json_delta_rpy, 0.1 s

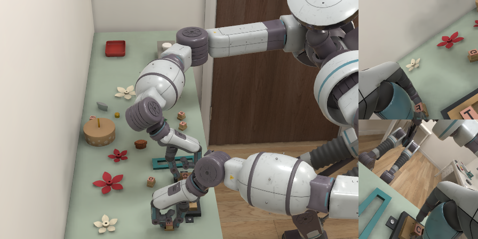R 629 284 850, -3 18 -98, -100 2 4, 18, tips 21 31 153, 23 85 155, 9 54 90. L 689 465 829, 0 0 -100, -100 1 0, 6, tips 21 -39 153, 23 -77 155, 9 -55 92. Base. Camera 732 1426 1920, -6 -80 -60, -100 7 1

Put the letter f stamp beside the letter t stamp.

{"right": {"position": {"x": 0.0, "y": -0.5, "z": 3.0}, "rotation": {"roll": 0.0, "pitch": 0.0, "yaw": -0.5}}, "left": {"position": {"x": 0.0, "y": 0.0, "z": 2.5}, "grip": 0.00, "thumb": {"thumb_x": 0.0, "thumb_y": -2.5, "thumb_z": -0.4}, "index": {"index_x": 0.4, "index_y": 2.1, "index_z": -0.4}, "middle": {"middle_x": 0.0, "middle_y": 0.6, "middle_z": -2.0}}}
